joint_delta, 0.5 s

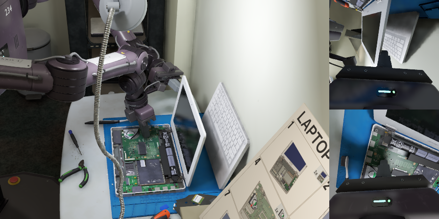R joints 79 -18 -105 57 -69 -13 120, 468 160 26, 20 3 -98, 70 -71 12, 0. L joints 72 71 -122 93 38 21 -87, 566 258 142, 73 -67 -12, 64 73 -25, 0. Torso joints 559. Base. Camera 718 -893 916, -14 79 -59, 98 21 4

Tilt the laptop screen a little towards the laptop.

R509516510529491495510501 L497510500492501525507503 B500500500
